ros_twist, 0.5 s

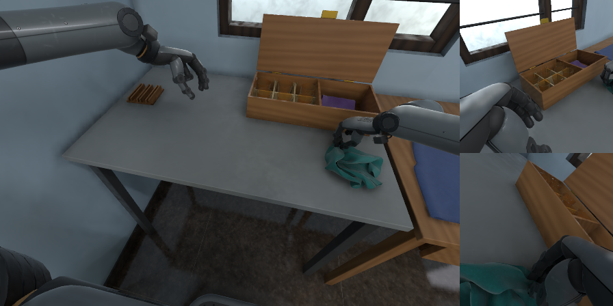R 659 -256 16, 1 1 -100, 78 63 2, 0, tips 17 42 121, 24 58 124, 6 55 123, -14 43 56. L 601 207 203, -16 -45 -88, -94 33 0, 36, tips 17 -21 123, 26 -73 125, 6 -73 125, -13 -41 66. Base. Head 12 49. Camera 126 16 509, 65 13 -75, 20 -98 0

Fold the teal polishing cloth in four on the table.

right_twist: {linear: {x: -0.004, y: 0.000, z: 0.049}, angular: {x: 0.00, y: 0.00, z: 0.00}}
right_gripper: {position: 0.000}
right_thumb: {thumb_x: 0.000, thumb_y: 0.002, thumb_z: -0.001}
right_index: {index_x: 0.000, index_y: -0.002, index_z: 0.000}
right_middle: {middle_x: 0.000, middle_y: 0.000, middle_z: 0.000}
right_ring: {ring_x: 0.000, ring_y: 0.000, ring_z: 0.000}
left_twist: {linear: {x: 0.000, y: 0.000, z: 0.000}, angular: {x: 0.00, y: 0.00, z: 0.00}}
left_gripper: {position: 0.036}
left_thumb: {thumb_x: 0.000, thumb_y: 0.000, thumb_z: 0.000}
left_index: {index_x: 0.000, index_y: 0.000, index_z: 0.000}
left_middle: {middle_x: 0.000, middle_y: 0.000, middle_z: 0.000}
left_ring: {ring_x: 0.000, ring_y: 0.000, ring_z: 0.000}
cmd_vel: {linear: {x: 0.000, y: 0.000}, angular: {z: 0.000}}
head: {pan: 0.00, tilt: 0.00}
